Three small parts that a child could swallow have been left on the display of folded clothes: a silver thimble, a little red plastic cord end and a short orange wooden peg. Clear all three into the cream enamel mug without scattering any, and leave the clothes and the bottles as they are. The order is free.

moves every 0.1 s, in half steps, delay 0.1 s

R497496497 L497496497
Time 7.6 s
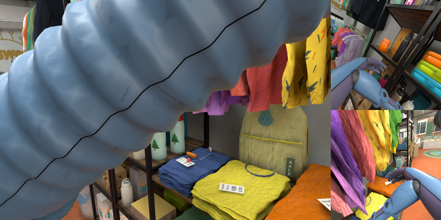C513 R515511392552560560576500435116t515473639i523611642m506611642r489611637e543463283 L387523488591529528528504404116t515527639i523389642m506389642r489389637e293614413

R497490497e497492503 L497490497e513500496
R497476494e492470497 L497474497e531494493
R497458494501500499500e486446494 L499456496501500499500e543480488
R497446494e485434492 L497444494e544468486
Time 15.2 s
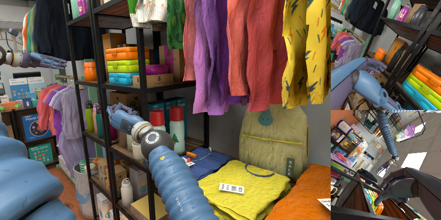C513 R467542431498486599407465494031t515519644i524565642m506565642r491531571e530599276 L387498488591529528528504404116t515527639i523389642m506389642r489389637e315594405

R515522508500524533500
R517522509499524531500
R517522509499524531500
R518522508499524531500
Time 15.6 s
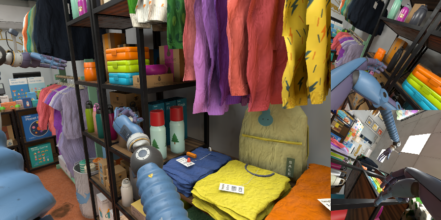C513 R472547434518489598418444509031t515519644i524565642m506565642r491531571e519609273 L387498488591529528528504404116t515527639i523389642m506389642r489389637e315594405

R515522508499524531500
R514520506500524530500
R515520505499524531500
R517518506498524530500
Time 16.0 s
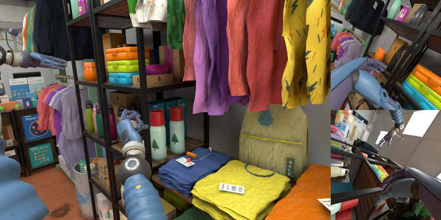C513 R477553435537496593436427522031t515519644i524565642m506565642r491531571e508617273 L388498488591529528528504404116t515527639i523389642m506389642r489389637e315594405

R518516505498526530500e460528518
R518514505496526531500e457528524
R518512505496524531500e455528528
R518512505493524531500e456528532
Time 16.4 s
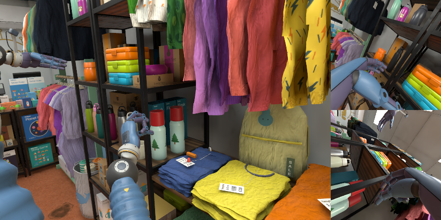C513 R482558436553508585459415534031t515519644i524565642m506565642r491531571e499623276 L388498488591529528528504404116t515527639i523389642m506389642r489389637e315594405

R521512505493524531500e458528537
R521510505492522529500e459526541
R524510505490522531500e460524545
R524510505489522532500
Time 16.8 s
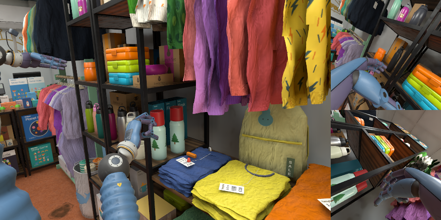C513 R487562437562526574485411543031t515519644i524565642m506565642r491531571e490628284 L387498488591529528528504404116t515527639i523389642m506389642r489389637e315594405

R525510507488520531500
R525510507486518532500
R527508508486518532500
R527506508485518531500
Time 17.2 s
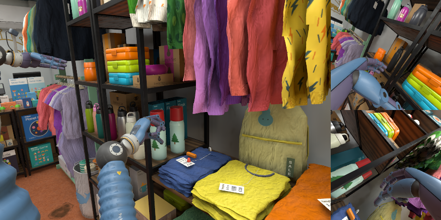C513 R493566438563547562513415551031t515519644i524565642m506565642r491531571e483632294 L388498488591529528528504404116t515527639i523389642m506389642r489389637e315594405

R528504507483518532500
R529504508485516533500e476502574
R528504509485516533500e478498576
R528504509483514532500e478496578
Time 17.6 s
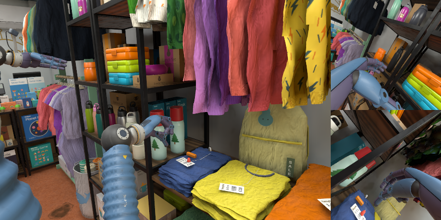C513 R499570440555568548538428557031t515519644i524565642m506565642r491531571e476634309 L387498488591529528528504404116t515527639i523389642m506389642r489389637e315594405

R525504509483514532500e476494580
R525506509485514533500
R522506512485512533500
R518506511486510526500
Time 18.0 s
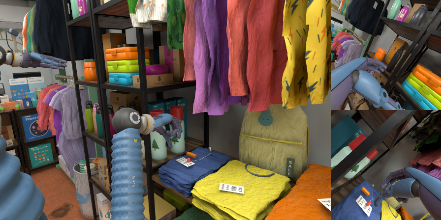C513 R504573442541585534560447560031t515519644i524565642m506565642r491531571e471632325 L388498488591529528528504404116t515527639i523389642m506389642r489389637e315594405

R514504509489508521500e507486546
R507500504493506512500e520488525
Re514494509
hold
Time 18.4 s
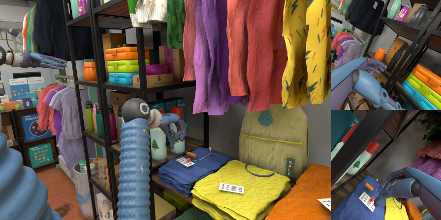C513 R507575443531592526569460560031t515519644i524565642m506565642r491531571e471630335 L388498488591529528528504404116t515527639i523389642m506389642r489389637e315594405

hold
hold
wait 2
R497494497
R497492497
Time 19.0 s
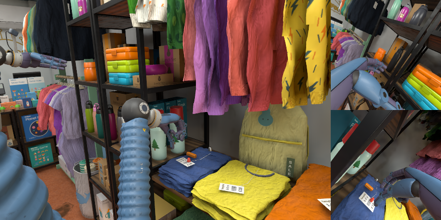C513 R507575443531591526569460560031t515519644i524565642m506565642r491531571e472629336 L387498488591529528528504404116t515527639i523389642m506389642r489389637e315594405

hold
hold
hold
R514502506503498503500
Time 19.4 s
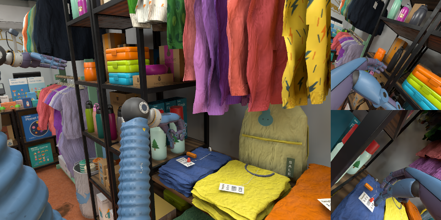C513 R506574443531591526569460560031t515519644i524565642m506565642r491531571e472629336 L388498488591529528528504404116t515527639i523389642m506389642r489389637e315594405

R533510515501498507500
R557522526500496514500
R572528536497494520500
R572528542491496525500
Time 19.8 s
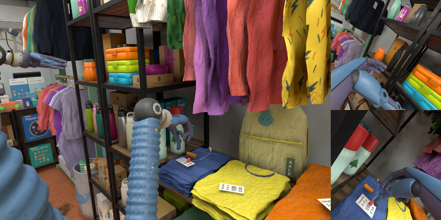C513 R515578447523594527571465562031t515519644i524565642m506565642r491531571e473629337 L387498488591529528528504404116t515527639i523389642m506389642r489389637e315594405

R558524544484498526500e529466560
R534514542477500522500
R512506536473502517500
R499500525477502511500
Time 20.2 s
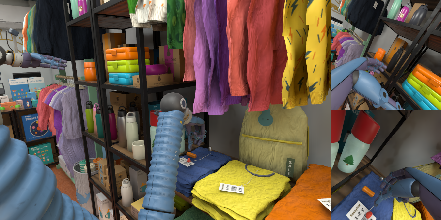C513 R525584456506599513574487566031t515519644i524565642m506565642r491531571e479622348 L388498488591530528528504404116t515527639i523389642m506389642r489389637e315594405

R498498513484502504500
R500498503492502500500
hold
hold
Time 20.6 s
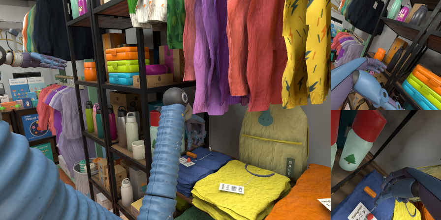C513 R525585458502600503576496565031t515519644i524565642m506565642r491531571e481617356 L388498488591529528528504404116t515527639i523389642m506389642r489389637e315594405

R499494499500500500500
hold
R497496500
R494506505
R491516514
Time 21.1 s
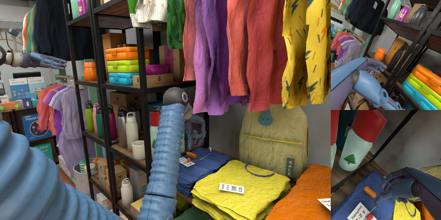C513 R525585459502600502576497565031t515519644i524565642m506565642r491531571e481617356 L387498488591529528528504404116t515527639i523389642m506389642r489389637e315594405

R492528518
R494534517
R494532508
R494524503
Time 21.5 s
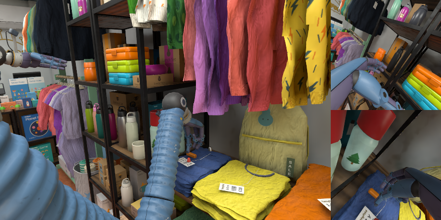C513 R524591462502600502576497565031t515519644i524565642m506565642r491531571e479618356 L388498488591529528528504404116t515527639i523389642m506389642r489389637e315594405

R497516500
R499508499
hold
hold
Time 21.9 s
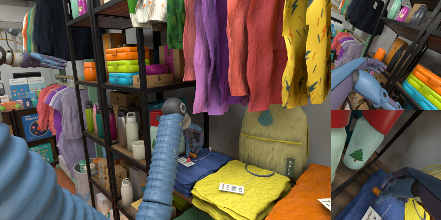C513 R523596463502600502576497565031t515519644i524565642m506565642r491531571e478620354 L388498488591529528528504404116t515527639i523389642m506389642r489389637e315594405

R499496499
hold
Rt500502500i500499500m500499500
Rt500505500i500496500m500496500
hold
Rt500505500i500496500m500496500
Rt500505500i500496500m500496500
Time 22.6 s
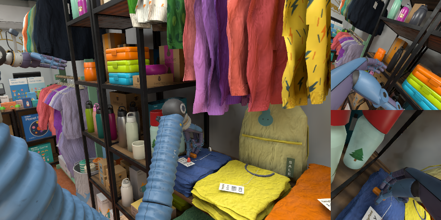C513 R523596463502600502576497565024t515522644i524562642m506562642r491531571e478620353 L388498488591529528528504404116t515527639i523389642m506389642r489389637e315594405

Rt500505499i500496500m500496500
Rt500505499i500496500m500496500
Rt500499500i500498500m500495500
Rt499502500m500498499r500500499
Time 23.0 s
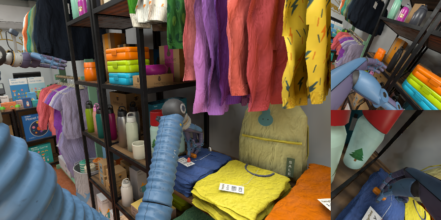C513 R523596463502600502576497565015t515528644i524558642m506558642r491531571e478620353 L388498488591529528528504404116t515527639i523389642m506389642r489389637e315594405

Rt500506500i499496498m500497498r500500497
Rt500509500i499498499m500499499r500500496
Ri499497499m500498499r500500496
Rm500497499r500501496
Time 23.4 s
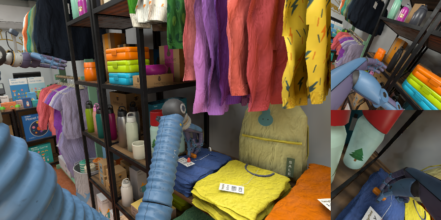C513 R523596463502600502576497565015t515528644i524557642m506557642r491531568e478620353 L388498488591529528528504404116t515527639i523389642m506389642r489389637e315594405

Rr500501496
Rr500501496
hold
R499488499r500501498
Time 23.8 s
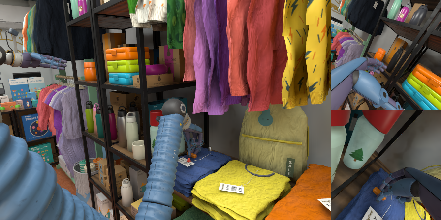C513 R523596463502600502576497565014t515528644i523558642m506558642r491532563e478620353 L388498488591529528528504404116t515527639i523389642m506389642r489389637e315594405

R497480497
R497460497r500502498
R495446494503498500500
R482444481511492500500
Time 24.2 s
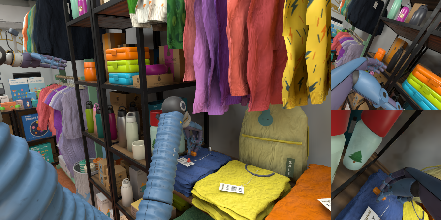C513 R523592462502600503576496565014t515528644i523558642m506558642r491533560e478619355 L388498488591529528528504404116t515527639i523389642m506389642r489389637e315594405

R464454462523484501500
R444472443528480498500
R427486434528480495500
R413496436524482491500
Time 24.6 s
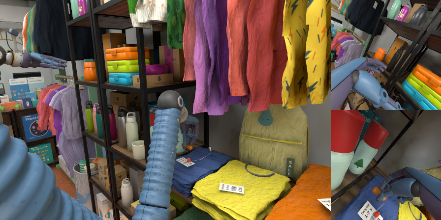C513 R517583456502599517569487571014t515528644i523558642m506558642r491534559e475623350 L388498488591529528528504404116t515527639i523389642m506389642r489389637e315594405

R404498442520484487500e486540398
R397500448516488485500e511528397
R395500453512490486500e496524416
R391498460509490486500e471522440
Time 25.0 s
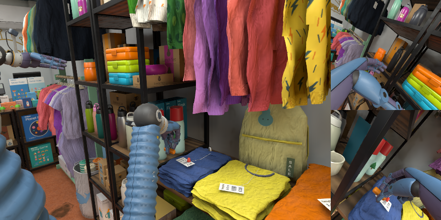C513 R497583445508594532558469575014t515528644i523558642m506558642r491534559e471632329 L387498488591529528528504404116t515527639i523389642m506389642r489389637e315594405

R391494468508490485500e472516455
R390494485505492485500e489508477
R392494508503492486500e511496503
R401494538500490486500e510490537
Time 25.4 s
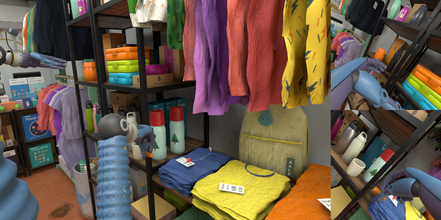C513 R475582439516591539549459577014t515528644i523558642m506558642r491534559e467635319 L387498488591529528528504404116t515527639i523389642m506389642r489389637e315594405

R417492564496488487500e495486568
R441492586495490489500e487482589
R461490599492490491500e491474596
R484490606490490493500e498468598
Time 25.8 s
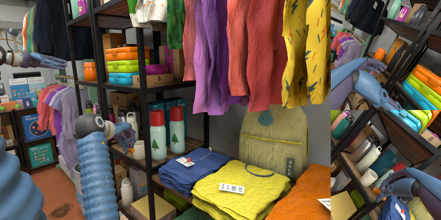C513 R458582451523589538539455580014t515528644i523558642m506558642r491534559e467632331 L388498488591529528528504404116t515527639i523389642m506389642r489389637e315594405

R502490608492492494500e505462591
R521496604490492495500
R531500594492492497500
R534506569494494497500
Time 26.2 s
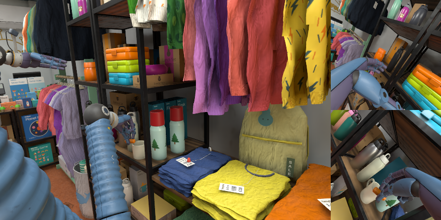C513 R458581474526591533532460586014t515528644i523558642m506558642r491534559e468625350 L387498488591529528528504404116t515527639i523389642m506389642r489389637e315594405

R530510543496496498500
R519504520
R507500504500498500500
Rt502507500
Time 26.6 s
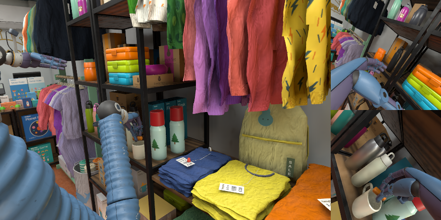C513 R463583485526592530529463588014t515528644i523558642m506558642r491534559e470621357 L387498488591529528528504404116t515527639i523389642m506389642r489389637e315594405

R499496499
R499498499
R500508494
R500518489
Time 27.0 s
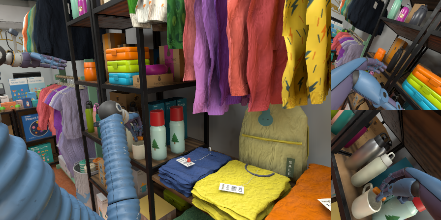C513 R464583485526592530528463588014t516528644i523558642m506557642r491534559e471621356 L387498488591529528528504404116t515527639i523389642m506389642r489389637e315594405

R502526490503500500500
R500530494
R499526496
R497514497t500507500
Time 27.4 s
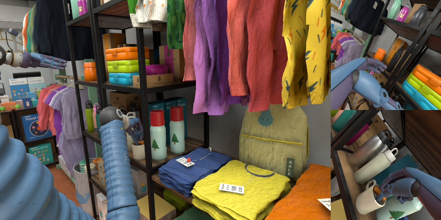C513 R464589483525592531528462588014t516528644i523558642m506557642r491534559e471623351 L388498488591529528528504404116t515527639i523389642m506389642r489389637e315594405

R499504499
hold
hold
hold
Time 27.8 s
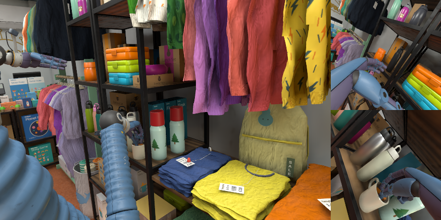C513 R464592483525592531528462588014t516528644i523558642m506557642r491534559e470624350 L387498488591529528528504404116t515527639i523389642m506389642r489389637e315594405

R499494499t500503500i500498499m500498499
R499492499t501500500i500499500m500499500
R499488499t500499500i500501500m500501500
R499484499
R496466498t500499500i500502500m500502500
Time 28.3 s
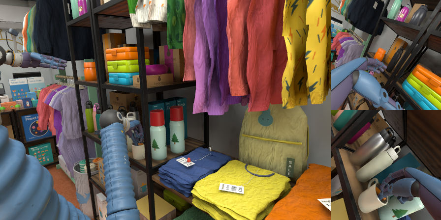C513 R464591483525592531528462588017t516527644i524559643m506558642r491534559e470624350 L387498488591529528528504404116t515527639i523389642m506389642r489389637e315594405

R495448494t500499500m500502500e506484530
R481434474499502496500
R468434448499506493500t499498500m500500499r500498504
R465446418499508490500t499498500i500499500m500499500r500498507
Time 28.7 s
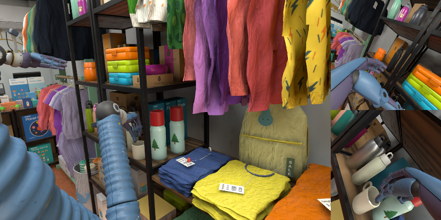C513 R462581480527591531529462588019t516526644i524560643m506560642r491534560e471622355 L388498488591529528528504404116t515527639i523389642m506389642r489389637e315594405

R474464399498508489500r500498508
R488476391495508491500r500499506
R501480390493510493500t500499500r500499504e517512462
R516482392492510494500
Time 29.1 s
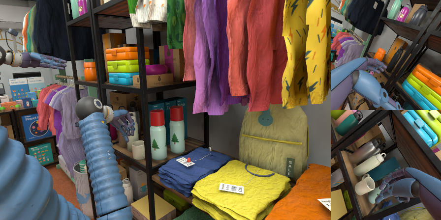C513 R458573459535590527531461587020t515524644i524559643m506559642r491532569e470624351 L387498488591529528528504404116t515527639i523389642m506389642r489389637e315594405

R533482395490508495500
R555482407489506497500
R575484425486508500500
R594488451484508501500e553488481
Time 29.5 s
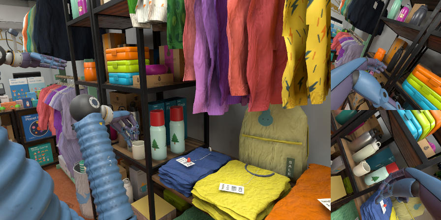C513 R467570438539590520535466587020t515524644i524559643m506559642r491531570e476626342 L387498488591529528528504404116t515527639i523389642m506389642r489389637e315594405

R604490477484506501500
R607494506486502502500
R605498530487502504500
R602502544489500502500
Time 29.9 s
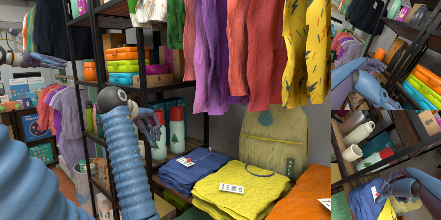C513 R489569435537592509538476589020t515524644i524559643m506559642r491531570e487623339 L388498488591529528528504404116t515527639i523389642m506389642r489389637e315594405

R599504550490500501500
R597506554493500501500
R594510557494498503500
R593512558494498503500
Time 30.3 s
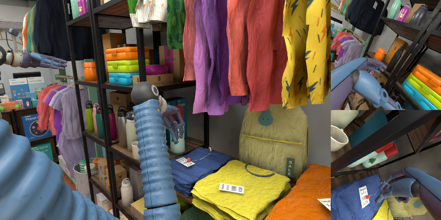C513 R510572446535594502539484591020t515524644i524559643m506559642r491531570e494617343 L388498488591529528528504404116t515527639i523389642m506389642r489389637e315594405

R591514562493500501500
R585516568493500501500
R583520571496500501500
R577528571496500501500
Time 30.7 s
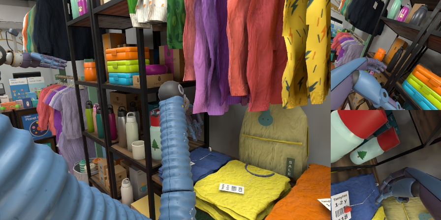C513 R530576460533594496539490592020t515524644i524559643m506559642r491531570e500611349 L388498488591529528528504404116t515527639i523389642m506389642r489389637e315594405

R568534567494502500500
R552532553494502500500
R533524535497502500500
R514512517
